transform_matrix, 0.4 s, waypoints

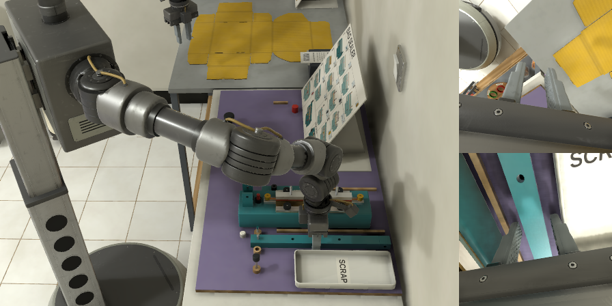R 458 -554 830, 0 0 -100, -53 -85 0, 42. L 510 340 985, 0 0 -100, 99 11 0, 28. Base. Camera -142 -1332 1973, 33 69 -65, 88 -47 -6
right matrix: 0.847 -0.531 0.004 0.458 -0.531 -0.847 -0.003 -0.554 0.005 0.000 -1.000 0.830; gripper: 0.042
left matrix: -0.114 0.994 0.002 0.510 0.994 0.114 0.001 0.340 0.001 0.002 -1.000 0.985; gripper: 0.028
base: 0.000 0.000 0.000

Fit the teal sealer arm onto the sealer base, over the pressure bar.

right matrix: 0.854 -0.521 -0.005 0.458 -0.521 -0.854 0.001 -0.555 -0.005 0.001 -1.000 0.830; gripper: 0.003
left matrix: -0.125 0.992 0.003 0.510 0.992 0.125 -0.005 0.341 -0.005 0.002 -1.000 0.985
base: 0.000 0.000 -0.001
